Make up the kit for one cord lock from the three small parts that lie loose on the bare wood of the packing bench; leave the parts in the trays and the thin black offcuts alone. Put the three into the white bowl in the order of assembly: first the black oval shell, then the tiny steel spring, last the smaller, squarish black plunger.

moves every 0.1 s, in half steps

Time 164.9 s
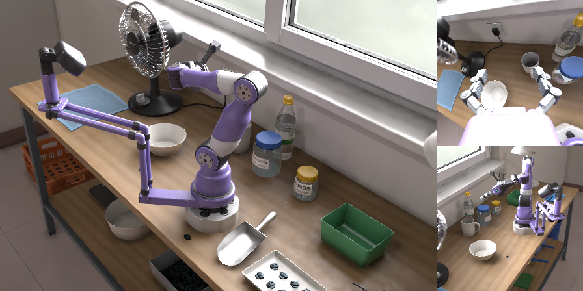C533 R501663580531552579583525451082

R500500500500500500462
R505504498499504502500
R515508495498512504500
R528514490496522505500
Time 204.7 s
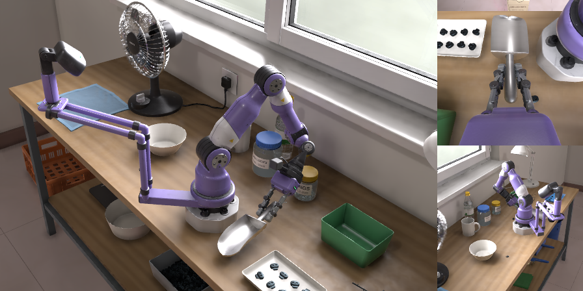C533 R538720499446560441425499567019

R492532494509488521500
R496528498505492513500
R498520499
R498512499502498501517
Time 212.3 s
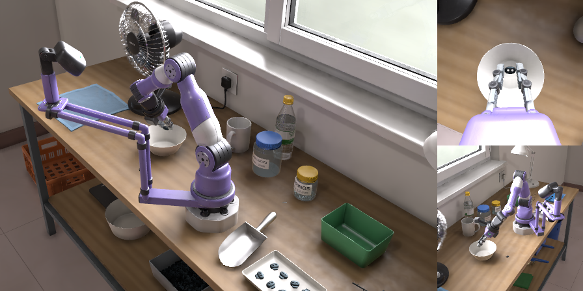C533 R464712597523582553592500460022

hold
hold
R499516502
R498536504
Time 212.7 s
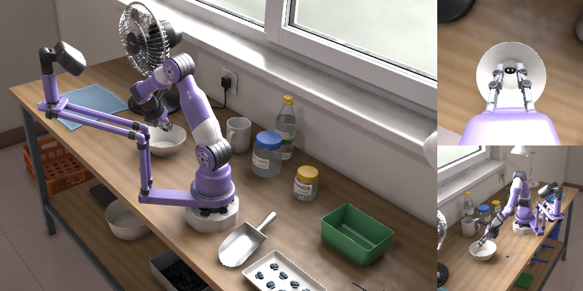C533 R464714598523582553592500460022

R498556504
R499568502
R499554502
R500530500500500500510
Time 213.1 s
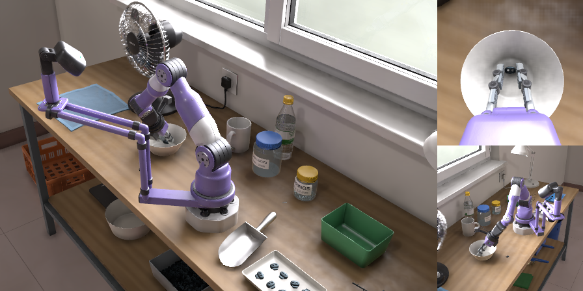C533 R464727598523582553592500460022

R500512500
hold
hold
hold
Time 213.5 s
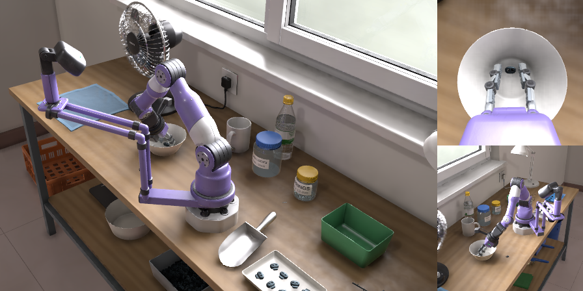C533 R464728598523582553592500460032

hold
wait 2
R500480500
R503456499
R510438491497504501500
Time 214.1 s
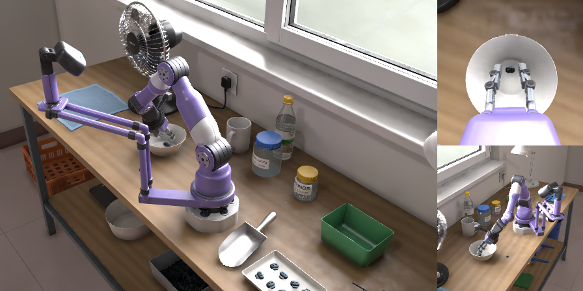C533 R464721598523582553592500460032

R522428483497512501496
R545432469494524504500
R567446454488538508500
R582464443487548510500
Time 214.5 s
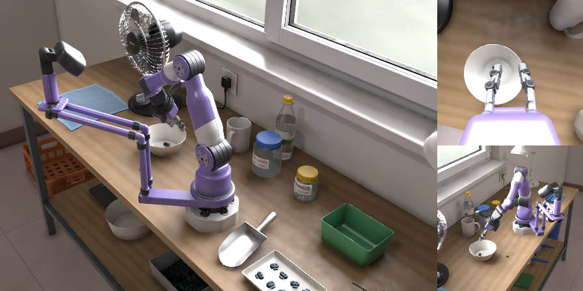C533 R473708591528585544584501445032

R589480437486554507500
R590490434486558507500
R589494433486560507500
R589498431487560505500
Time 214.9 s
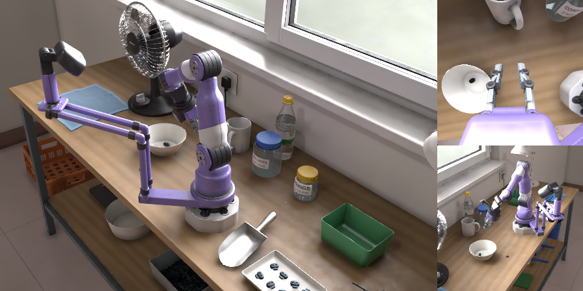C533 R495705575536591519549499413028

R588500430488562504500
R586506430488564502500
R585510427491566501500
R580514423492570499500
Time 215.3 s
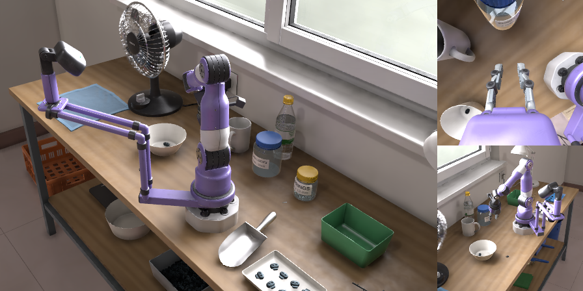C533 R514706560537593495504493400028

R576518421494570500500
R572522420494572498500
R569524423497574497500
R568526431498574495500
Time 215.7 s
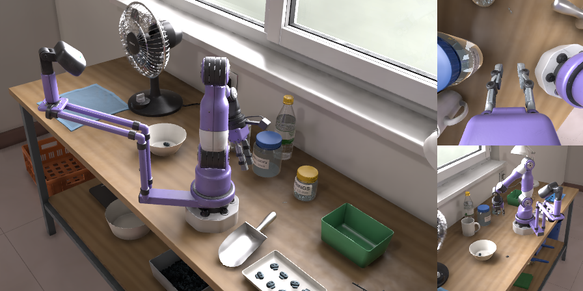C533 R530711543528593475451491413028

R567528437499574493500
R567532443501572492500
R566536450504570491500
R560534460504564491500
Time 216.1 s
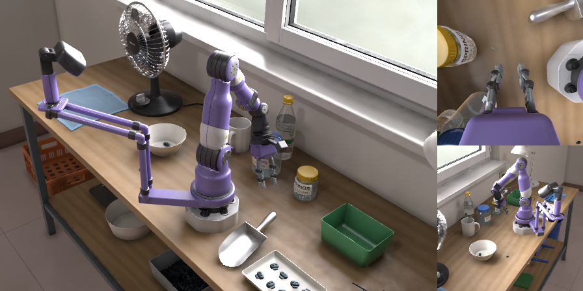C533 R544719531515592464413495451028

R551530471504554491500
R542526478503542493500
R532520485504532495500
R521512491503522497500
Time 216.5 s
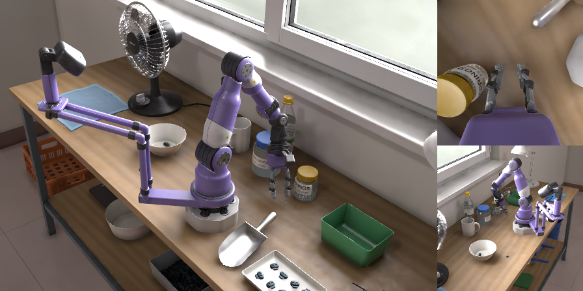C533 R552724527507593463402499478028

R511508494501512498500
R506504496
hold
hold
hold
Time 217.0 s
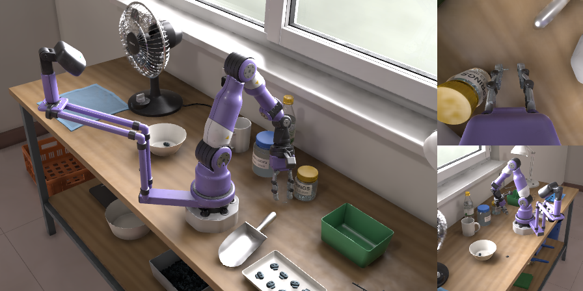C533 R553724527507593463402500481028

R502502501501502498500
R504504502
R506506500500502500500
R506508500500504500500
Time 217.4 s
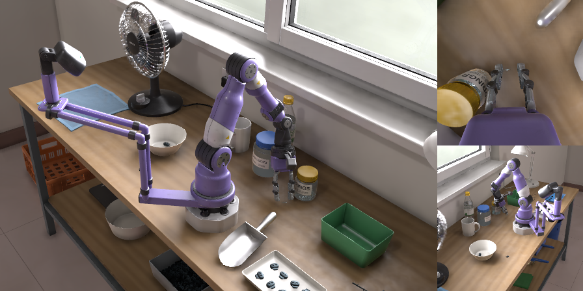C533 R554725527507593463402500483028

R506508500500504500500
R506506500
R504508500500502500500
R502510501
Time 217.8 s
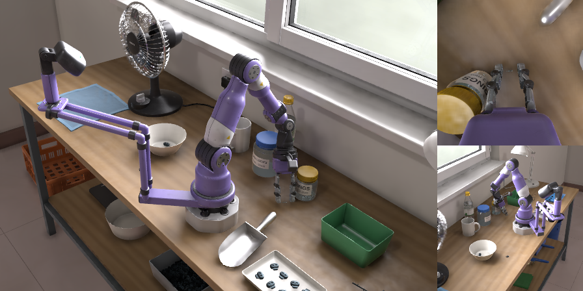C533 R555727527506593463401500485028

R502510501
R500508500
R500508500
R500510500
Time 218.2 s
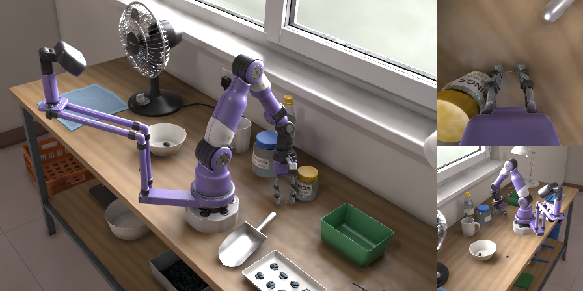C533 R556729527506593463401500485028

R500510500
R500500500
hold
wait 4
R501500503
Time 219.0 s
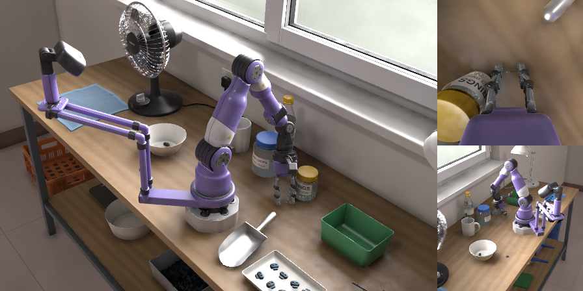C533 R556729527506593463401500485028

R500498504
R500500504
hold
hold
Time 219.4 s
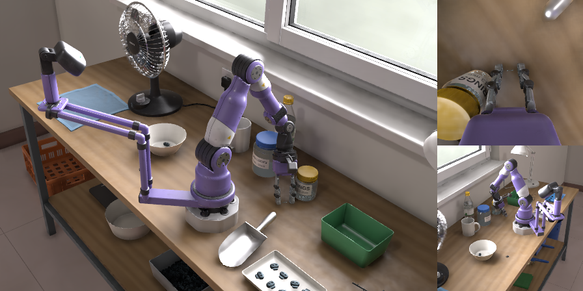C533 R556729528506593463401500485028

R500500500500500500483
hold
hold
hold
hold
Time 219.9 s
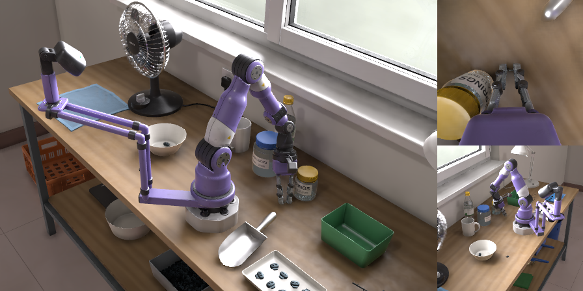C533 R556729528506593463401500485012

hold
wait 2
R496490500500496500500
R490478502499492502500
R481462509499484502500
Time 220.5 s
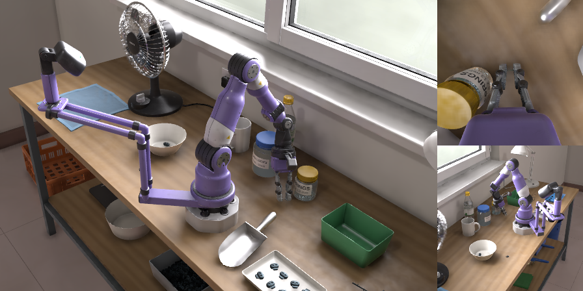C533 R554726528507593463402500481012

R468450515499472502500
R454450522500454504500
R444454531499440508500
R439462537499434508500
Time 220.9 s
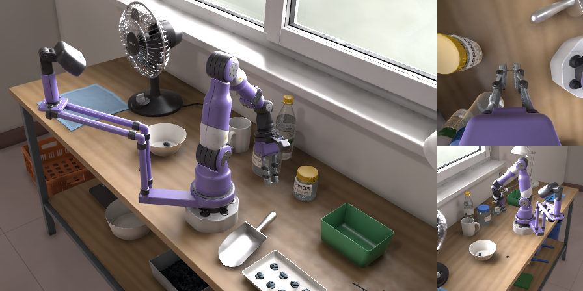C533 R543715534517593467416497446012

R439468542501432507500
R442476545501432507500
R444482550502432505500
R443486554503434503500
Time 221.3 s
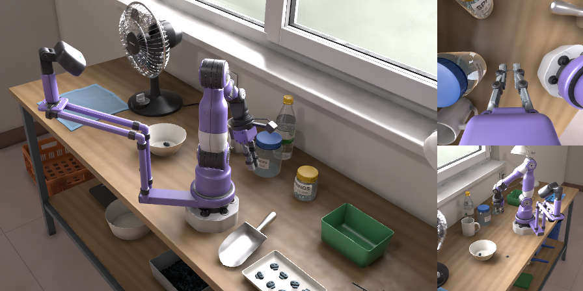C533 R531710544528594481454496412012

R441490558506434502500
R440492560506432500500
R440494562506432500500
R437494563506434500500
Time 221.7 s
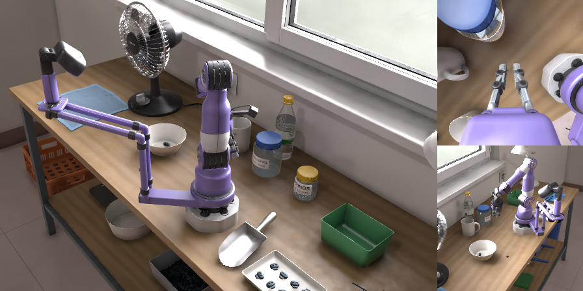C533 R517708557534594501503500400012

R433494561509434499500
R428496559510432498500
R425498560510432496500
R422498558510432496500
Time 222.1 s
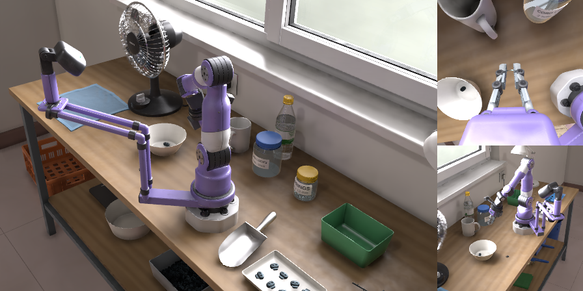C533 R504707569532593521546504411012

R418496557511434494500
R417498554512434492500
R413500553510432491500
R409500551510432491500
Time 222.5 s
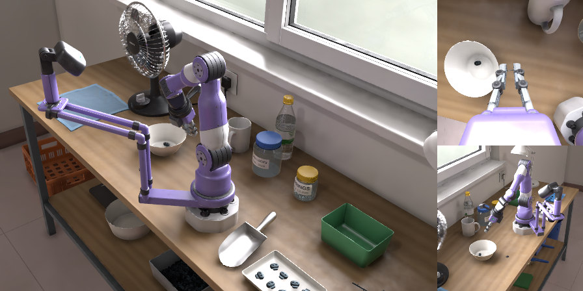C533 R483706582520588543586505450012

R408504548513436490500
R418510542512444492500
R429514535509454493500
R446518530509468495500
